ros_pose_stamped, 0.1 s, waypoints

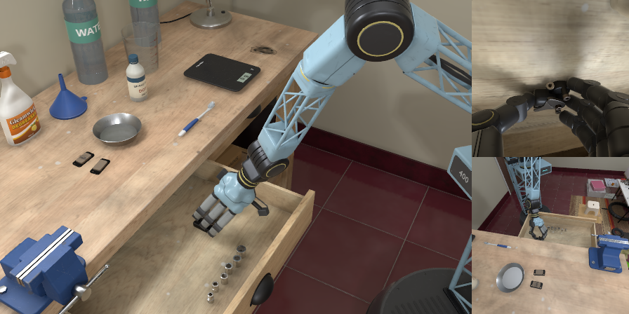R 747 -289 753, 49 -21 -85, 65 73 20, 46, tips 0 -36 176, 30 34 178, 0 33 179, -30 27 177. Camera 935 712 1823, -19 -74 -64, -97 25 0
pose: {position: {x: 0.7470, y: -0.2886, z: 0.7525}, orientation: {x: 0.366, y: 0.888, z: -0.003, w: 0.278}}
gripper: {position: 0.0459}
thumb: {thumb_x: 0.0000, thumb_y: -0.0362, thumb_z: 0.1757}
index: {index_x: 0.0303, index_y: 0.0339, index_z: 0.1782}
middle: {middle_x: 0.0000, middle_y: 0.0330, middle_z: 0.1786}
ring: {ring_x: -0.0303, ring_y: 0.0266, ring_z: 0.1771}

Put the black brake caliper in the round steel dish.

pose: {position: {x: 0.7465, y: -0.2877, z: 0.7513}, orientation: {x: 0.366, y: 0.889, z: -0.003, w: 0.276}}
gripper: {position: 0.0490}
thumb: {thumb_x: 0.0000, thumb_y: -0.0381, thumb_z: 0.1757}
index: {index_x: 0.0303, index_y: 0.0349, index_z: 0.1782}
middle: {middle_x: 0.0000, middle_y: 0.0349, middle_z: 0.1788}
ring: {ring_x: -0.0303, ring_y: 0.0286, ring_z: 0.1771}
